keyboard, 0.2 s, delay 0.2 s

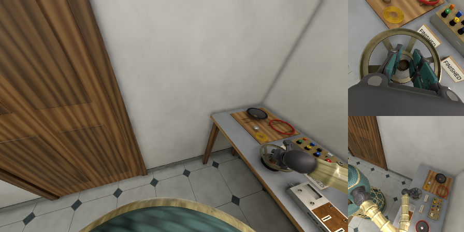R 578 594 350, 42 74 53, 79 -1 -61, 27. Base. Camera 667, 0 65 76, 100 0 0

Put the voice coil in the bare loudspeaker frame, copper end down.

> x4
